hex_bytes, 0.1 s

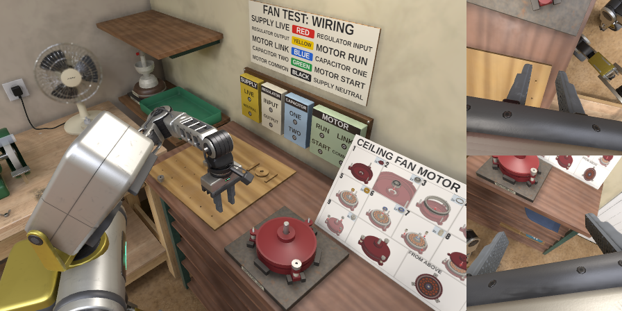R -59 569 248, 53 59 61, 85 -42 -33, 110. L -71 705 709, 0 100 0, -74 0 -67, 35. Base. Camera 831, -4 60 80, 100 7 0

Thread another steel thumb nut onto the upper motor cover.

80080080080080080000074C7EF80C7FB7FF717AEA800800800
